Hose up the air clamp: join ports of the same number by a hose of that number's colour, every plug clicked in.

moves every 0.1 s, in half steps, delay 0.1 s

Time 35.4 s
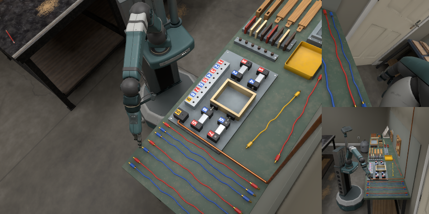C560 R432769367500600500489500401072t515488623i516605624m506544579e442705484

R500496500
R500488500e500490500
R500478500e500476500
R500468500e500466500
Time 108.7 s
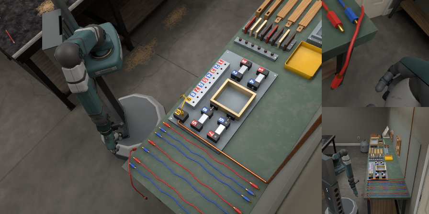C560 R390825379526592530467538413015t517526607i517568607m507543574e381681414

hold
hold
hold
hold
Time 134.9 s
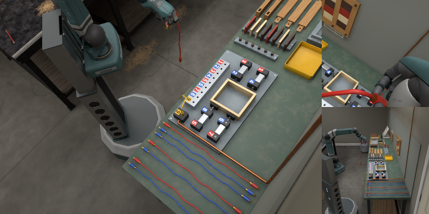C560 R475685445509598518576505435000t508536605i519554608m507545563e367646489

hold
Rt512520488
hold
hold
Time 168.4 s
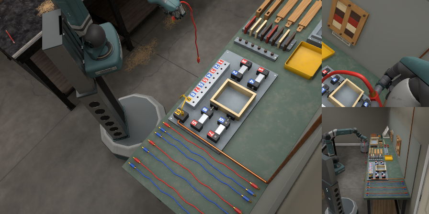C560 R482685451512598517581500441002t515534607i519557610m506545563e367646487

hold
hold
hold
hold
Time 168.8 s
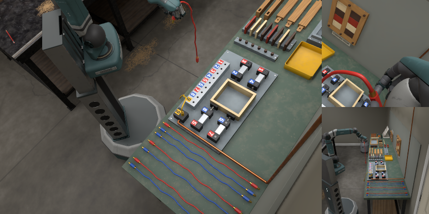C560 R482685451512598517581500441002t515534607i519557610m506545563e367646487

hold
hold
hold
hold
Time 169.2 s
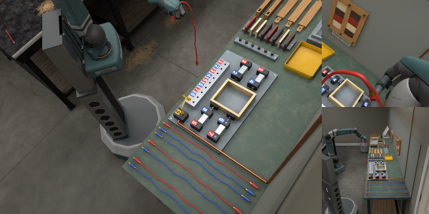C560 R482685451512598517581500441002t515534607i519557610m506545563e367646487

Rt506524483
hold
hold
hold
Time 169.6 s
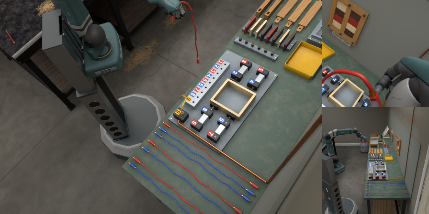C560 R482685451512598517581500441002t515534607i519557610m506545563e367646487

hold
hold
hold
Rt507524484
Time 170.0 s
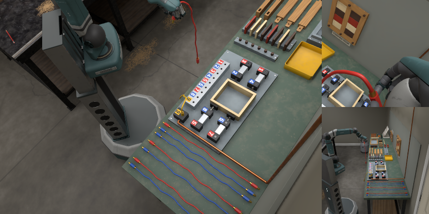C560 R482685451512598517581500441002t515534607i519557610m506545563e367646487

hold
hold
hold
hold
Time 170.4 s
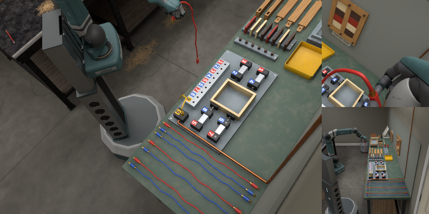C560 R482685451512598517581500441003t516533608i519557610m506545563e367646487

hold
hold
hold
hold
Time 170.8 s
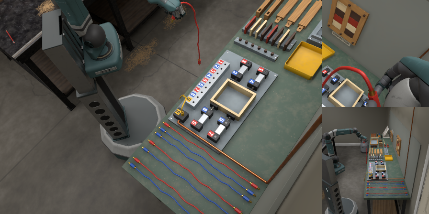C560 R482685451512598517581500441003t519533608i519556610m506545563e368646487

hold
hold
hold
hold
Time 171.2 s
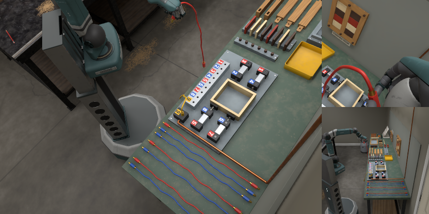C560 R482685451512598517581500441003t519533608i519556610m506545563e368646487

hold
hold
hold
hold
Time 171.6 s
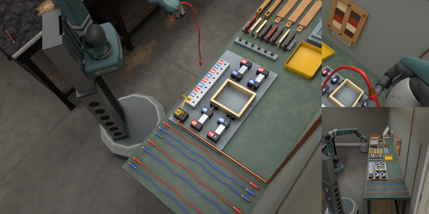C560 R482685451512598517581500441003t519533608i519556610m506545563e368646487

hold
hold
hold
hold
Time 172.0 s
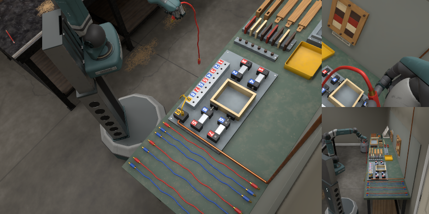C560 R482685451512598517581500441003t519533608i519556610m506545563e368646487

hold
hold
hold
hold
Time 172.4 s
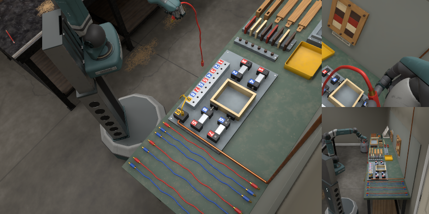C560 R482685451512598517581500441003t519533608i519556610m506545563e368646487

hold
hold
hold
hold
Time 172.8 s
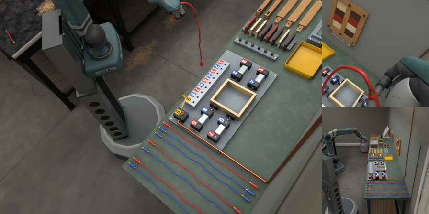C560 R482685451512598517581500441003t519533608i519556610m506545563e368646487

hold
Rt502525482
hold
R503500507500498500500
